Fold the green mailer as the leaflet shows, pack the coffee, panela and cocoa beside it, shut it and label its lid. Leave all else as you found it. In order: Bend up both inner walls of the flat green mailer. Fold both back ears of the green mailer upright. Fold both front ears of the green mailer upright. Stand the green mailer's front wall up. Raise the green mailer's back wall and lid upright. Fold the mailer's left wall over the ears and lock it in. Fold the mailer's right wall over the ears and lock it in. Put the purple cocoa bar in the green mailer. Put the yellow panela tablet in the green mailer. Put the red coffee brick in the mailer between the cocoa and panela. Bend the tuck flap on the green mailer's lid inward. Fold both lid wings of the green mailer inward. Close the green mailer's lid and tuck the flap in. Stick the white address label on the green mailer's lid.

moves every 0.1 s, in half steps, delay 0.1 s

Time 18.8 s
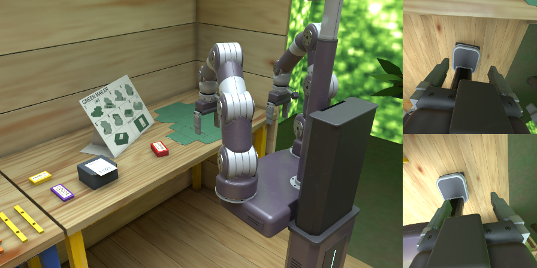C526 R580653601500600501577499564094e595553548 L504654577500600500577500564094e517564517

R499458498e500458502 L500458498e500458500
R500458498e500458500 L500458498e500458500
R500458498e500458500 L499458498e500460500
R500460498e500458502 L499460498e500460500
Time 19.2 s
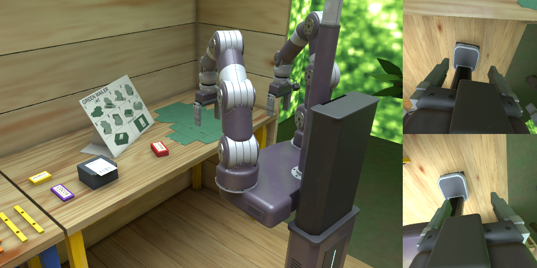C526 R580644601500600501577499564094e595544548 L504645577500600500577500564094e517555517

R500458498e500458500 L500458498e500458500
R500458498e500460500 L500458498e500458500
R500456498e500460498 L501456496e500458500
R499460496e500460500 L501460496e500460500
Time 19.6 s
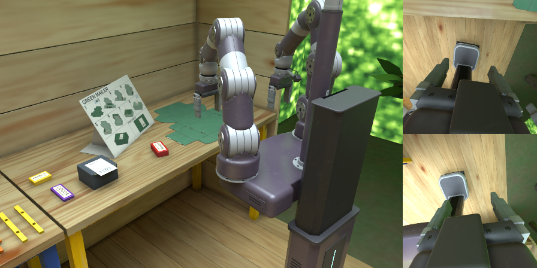C526 R580635601500600501577499564094e595535548 L504636577500600500577500564094e517546517

R499458496e500458500 L500458498e500460500
R500456498e500458500 L500458498e500460500
R500456498e500458500 L499458498e500458500
R500458498e500458500 L499456498e500458500
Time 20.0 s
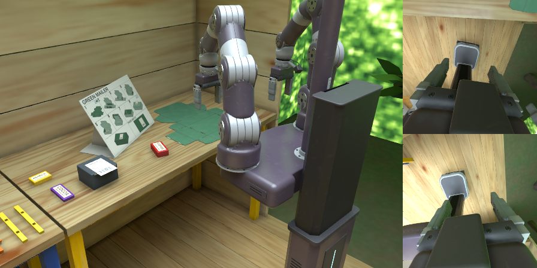C526 R580627601500600501577499564094e595529548 L505628577500600500577500564094e517539517

R500460498e500460502 L500458498e500460500
R500458498e500460500 L500458498e500460500
R499460498e500460500 L501460496e500460500
R499460498e500460500 L501460496e500460500
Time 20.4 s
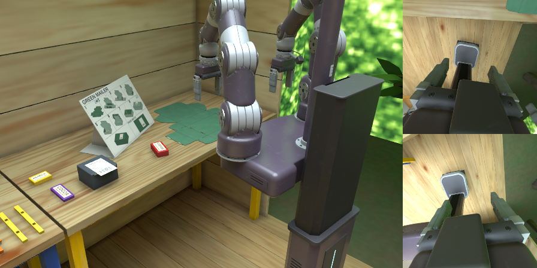C526 R579617601500600501577499564094e595518548 L504619577500600500577500564094e517528517

R501460496e500460500 L500460498e500460500
R501464496e499460504 L500466498e500462502
R500474498e498466508 L499476498e499468504
R500484498e499480506 L499484498e500480502
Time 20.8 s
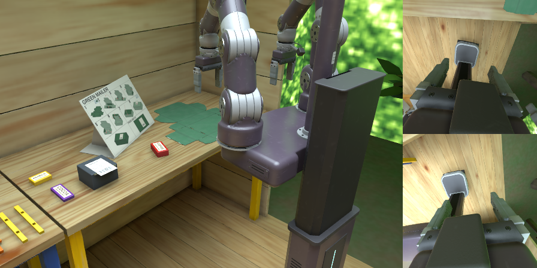C526 R579611601500600501577499564094e595511548 L505612577500600500577500564094e517522518

hold
hold
hold
B501498500
B505493501
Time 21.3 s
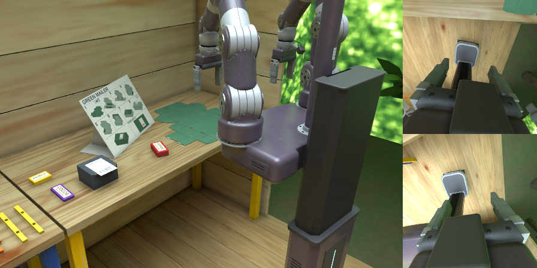C526 R580610601500600501577499564094e595509549 L504611577500600500577500564094e517519518

B510486503
B515479505
B520472506
B525466506
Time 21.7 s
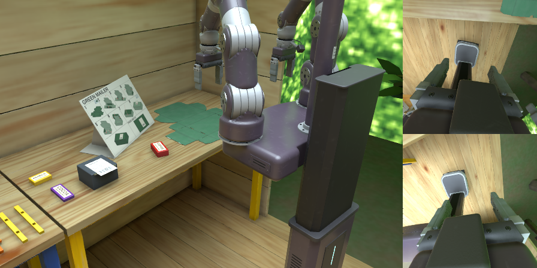C526 R580609607500600501576499565094e596509556 L505611582500600500577500564094e518519524

B529461507
B532456509
B535451510
B538448510
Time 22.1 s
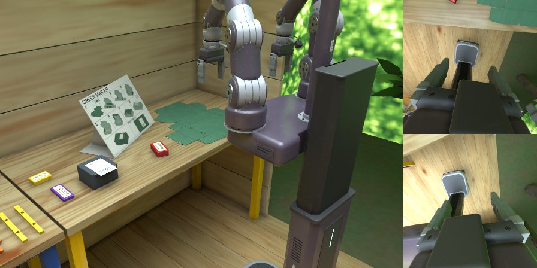C526 R583609631500600501575499567094e601509583 L509611604500600500575500566094e524519549

B540446510
B541444511
B541444512
B541444512
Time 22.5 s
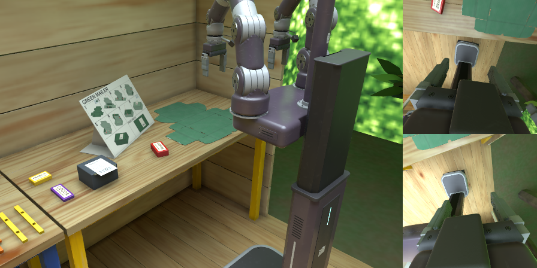C526 R586610657500600501573499569094e604508605 L512611628500600500573500568094e528519570

B541445511
B540446510
B537449510
B534453509
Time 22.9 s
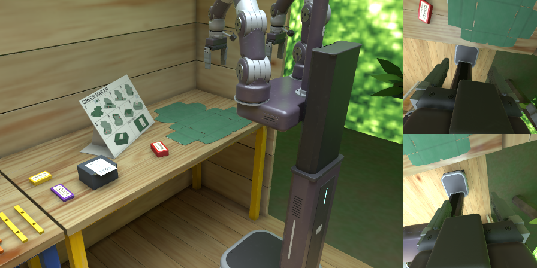C526 R588610690500600501570500571094e608509642 L515611658500600499570500571094e534519603

B531458508
B527462508
B523468507
B519474505
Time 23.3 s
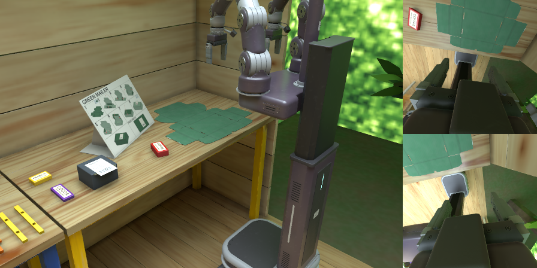C526 R588610709500600501569500573094e610508659 L517611676500600499569500573094e536519618

B514481503
B509488502
B504495501
hold
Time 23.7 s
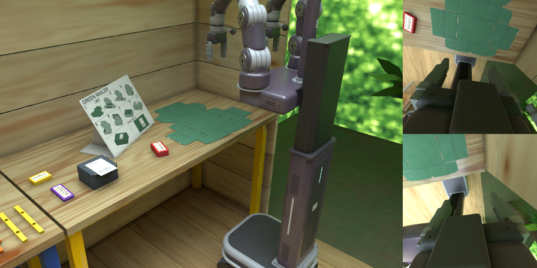C526 R589610721500600500568500574094e611508670 L517611687500600499568501573094e537519629

hold
hold
hold
L501500502
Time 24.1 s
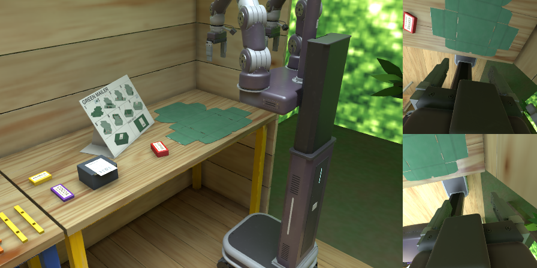C526 R588609720500600501568499574094e610508670 L517611685500600500568500573094e537519629

hold
hold
hold
R484534506 L478536480
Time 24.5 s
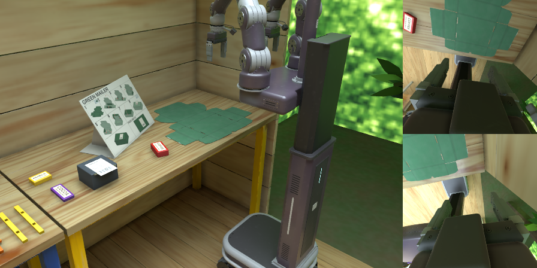C526 R588610720500600501568499574094e610509670 L517611686500600499568500573094e537519629

R468572521498500501500 L455572465502500499500
R459590527 L444588460
R459590527498500501500 L443588462502500499500
R459590525499500504500 L444588458502500499500
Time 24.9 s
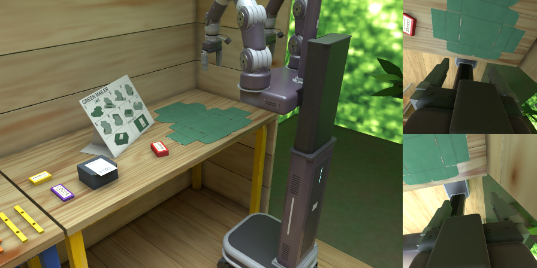C526 R582625725500600499568501574094e601515688 L508626680501600501568499573094e530524632

R461586524 L447584456504500499500
R463586524499500504500 L449584455
R463586524 L449586457502500500500
R461590526 L446588458502500499500
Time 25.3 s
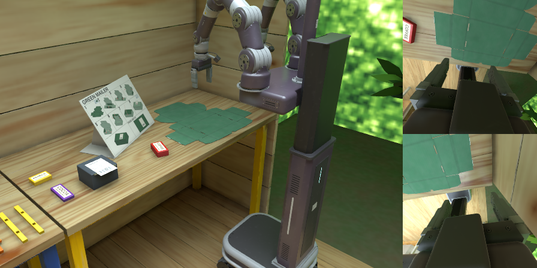C526 R574642730498600497568504573094e593524701 L498642672503600502568496573094e521530634

R459590527499500504500 L444588458
R461588526 L444586458502500500500
R463588526499500504500 L446586458504500501500
R461586526 L446586458504500501500
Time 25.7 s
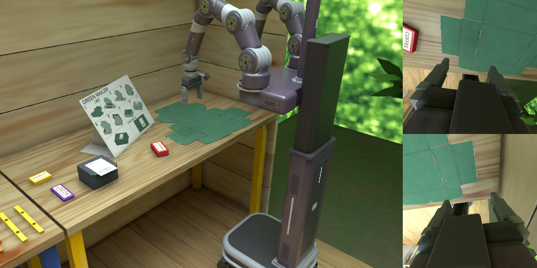C526 R564664736497600495568506573094e581545716 L485664663505600504568494573094e505547636

R461588526499500504500 L449588457502500499500
R466590523 L450590461
R471594520 L457592465502500500500
R483598512501500502500 L473600477
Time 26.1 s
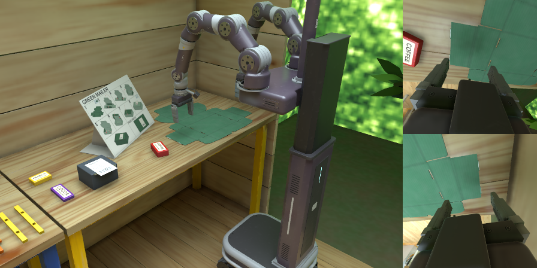C526 R557681741495600493568508573094e576559722 L475681655506600505568492573094e495560634

R493594504 L488600489
R500568500 L497572495
R502538499 L500540498
R500522498 L500524500
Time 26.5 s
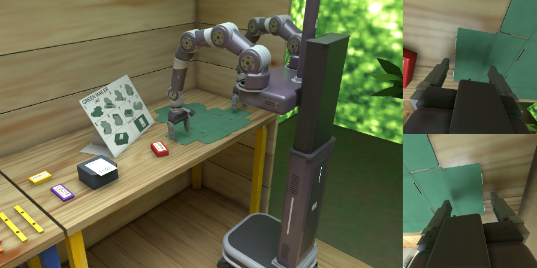C526 R555701743495600493568508573094e573579725 L472701652506600506568491573094e489580634

R500520498 L502520499
R500512500 L500512498
R500506500
hold
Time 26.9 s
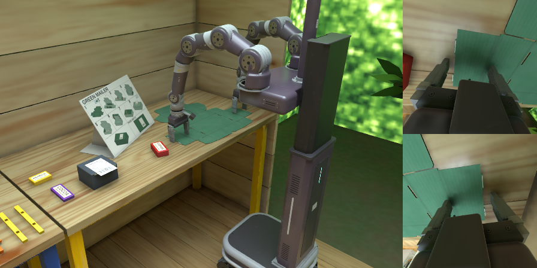C526 R555703743494600494568508573093e573581725 L472704652505600506568492573093e489582634

hold
R494504492 L507506506
R485502484 L512504511
R480502479 L515502516
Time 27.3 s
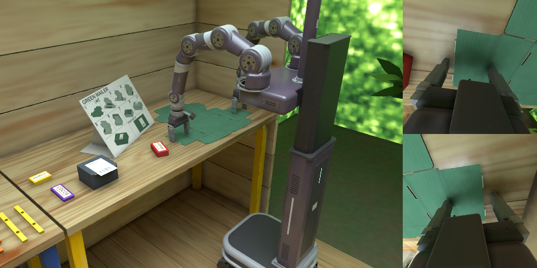C526 R554703742495600495568507573094e572581725 L472704652505600505568493573094e490582635

R480500479 L515500516505500497500
R489500487 L512500511
R496498491 L509498506
R498488491 L509488506
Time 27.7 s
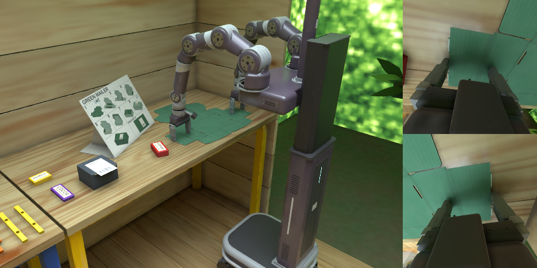C526 R551703740495600496568506573094e570581723 L473704654504600505568493573094e491581636

R496476489 L509478506
R495470486 L510468509
R492468484 L514466511
R488466483 L517466514
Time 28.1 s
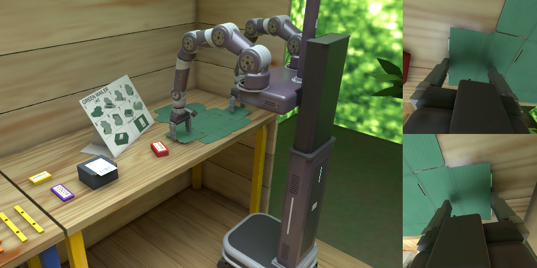C526 R551699739495600496568506573094e570577722 L474700655504600505568493573094e491577636

R486468480 L519468517
R483472477495500503500 L520470519
R481476475 L524474522
R476480470 L528480527
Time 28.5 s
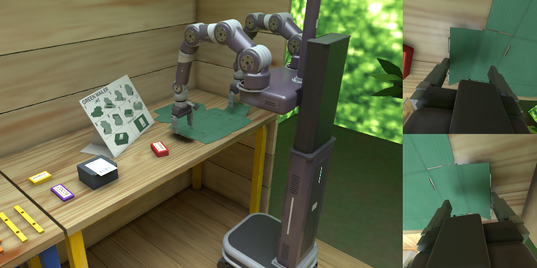C526 R548691736495600496568506573094e568568719 L477692657504600505568494573094e495569638

R471486464 L533486533
R468494462 L537494535
R470502462 L535502535
R478508472 L525508524
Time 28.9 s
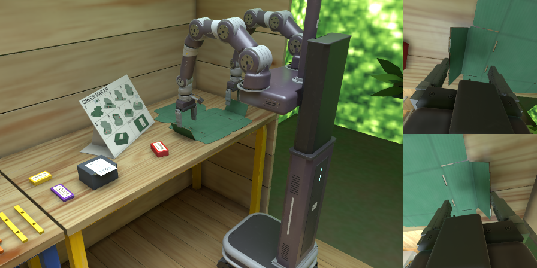C526 R544687731495600497568505573094e565565715 L481687663503600504568495573094e499566641

R493514488 L510514509
R521518517 L484518482
R543516543 L459516457
R544504556 L447504454
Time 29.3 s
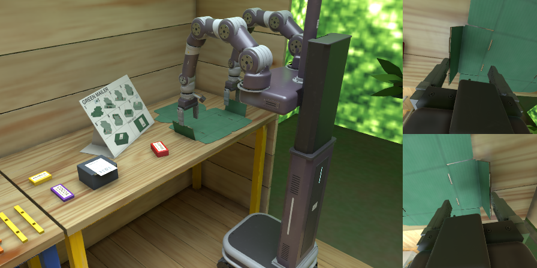C526 R544687732496600496568506573094e567566717 L481688662503600504568494573094e497567640

R527486560 L441486470
R484484550 L447482514
R440492543 L452490556
R418500542 L454498580
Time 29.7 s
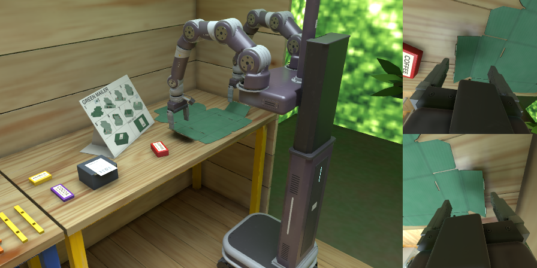C526 R547686743494600494568509573094e570567721 L470686659506600506568491573094e493567635

R413504539 L457502584
R416514517 L480514586
R422528492 L506528579
R440548475 L523548561
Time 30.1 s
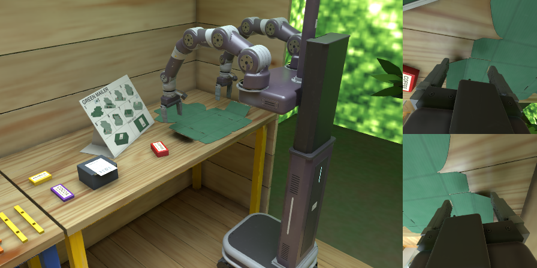C526 R526688749495600493568508573094e561581719 L462689679506600506568491573094e494581645

R459560472 L525560541
R480542481 L518542521
R494516490
hold
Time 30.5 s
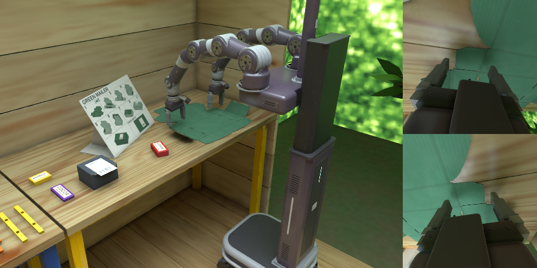C526 R518697745495600493568508573094e558590716 L466698687506600506568492573094e496591648

hold
L502498499
hold
hold
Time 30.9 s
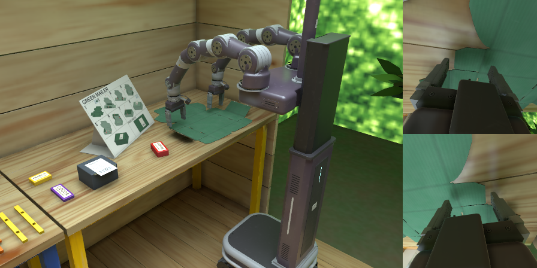C526 R518698745494600494568508573094e558590716 L466698687506600506568491573094e496591648

R503498497
hold
hold
hold
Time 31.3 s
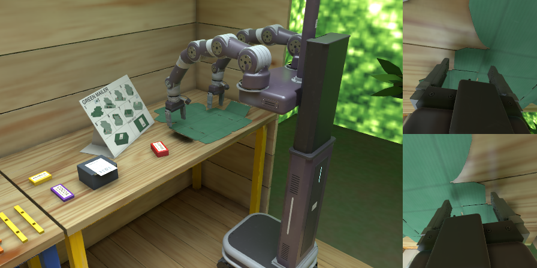C526 R519698745494600494568509573094e558590716 L466698687506600506568491573094e496591648

R500508500 L500508498
R500518500 L500518498
R502524499 L500524498
R499524498 L502524500
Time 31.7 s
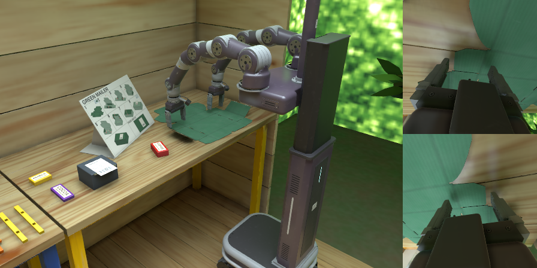C526 R518700745494600494568509573094e558592716 L466700687506600506568491573094e496593648

R493516488 L511518507
R486506480 L517506514
R489502485 L514500511
R494500490 L507498506
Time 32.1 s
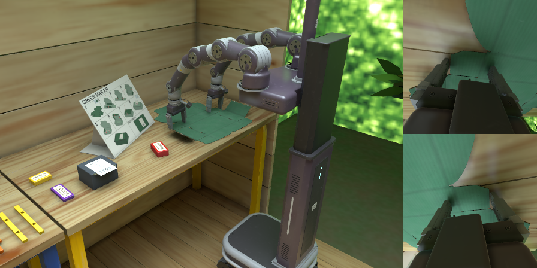C526 R517703743495600495568507573094e557596714 L467704689506600506568492573094e498597649

R494490490 L507488506
R494478490 L507476506
R493470488 L510468509
R491466486 L514466510
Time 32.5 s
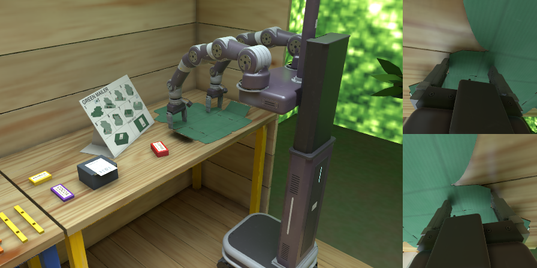C526 R517701743495600495568507573094e556592714 L467701689505600505568493573094e498593649

R488466483 L516466512
R490472483 L516472512
R502490499 L501490496
R517514514 L486514480
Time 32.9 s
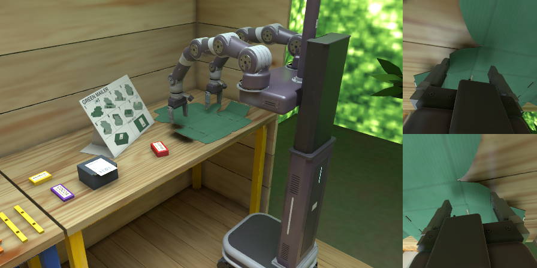C526 R515694741495600495568507573094e555587713 L469695690504600505568493573094e499588650

R519532517 L482534479
R513542507 L492542490
R499528494 L506528501
R487502485 L516502512
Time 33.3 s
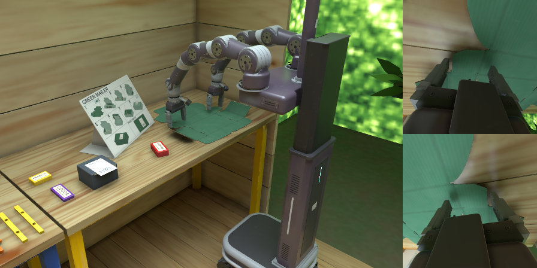C526 R518701744495600494568508573094e558593715 L466701688506600506568491573094e497594648

R482470479 L519470517
R481448475 L522448520
R471444464497500503500 L534444531503500497500
R463454456492500506500 L540454538506500493500
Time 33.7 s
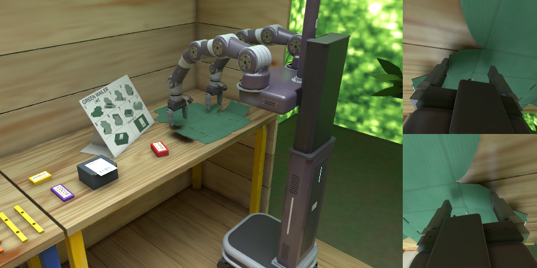C526 R515694741495600495568507573094e555586712 L470695691505600506568493573094e500587651

R457466455490500508500 L543464545508500492500
R455478454490500508496 L543476545510500492496
R465508459492500506500 L539508536508500492500
R473538467495500505460 L530538528506500493460
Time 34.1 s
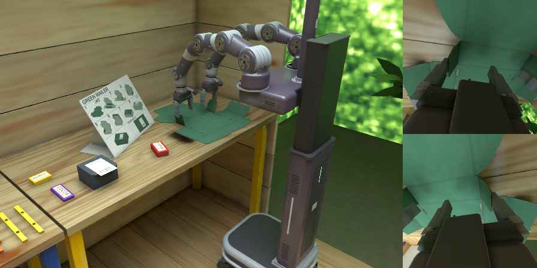C526 R507689732491599490568514572090e552582709 L477689700509599510567487573091e503584654

R484558480497500503460 L519558517503500497460
R494560492500500502471 L508560508502500499471
R500542498500500502500 L502544500
R502522499 L501522496
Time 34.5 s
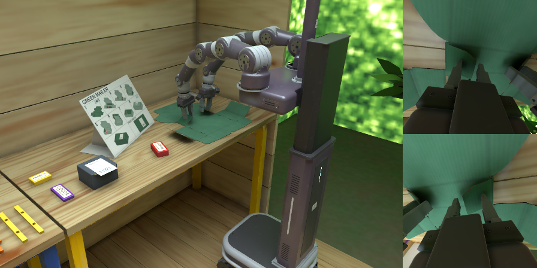C526 R503699728489599488567516572045e551594707 L481700704512599512567483572031e505596655

R504514499
hold
R504512499498500501492 L500504498
hold
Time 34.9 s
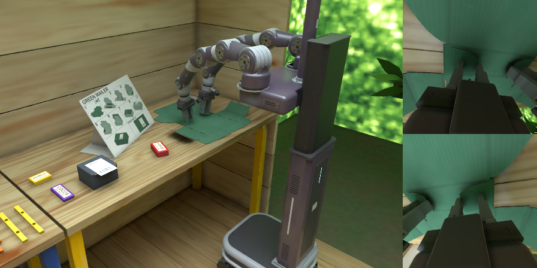C526 R502701728489599489568516572037e551596707 L481702704512598513567482572031e505599655

hold
hold
hold
hold
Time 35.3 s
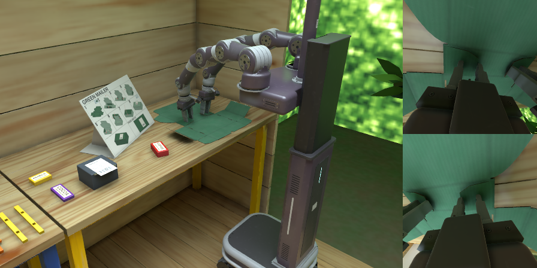C526 R502701728488599488567517572029e551597707 L481702704512598513567482572031e505599655

R506500501 L499498496500500502500
R516476512500500498500 L489474485497500503500
R529450523503500495505 L478448470495500503503
R546444530506500493500 L474444453495500505500
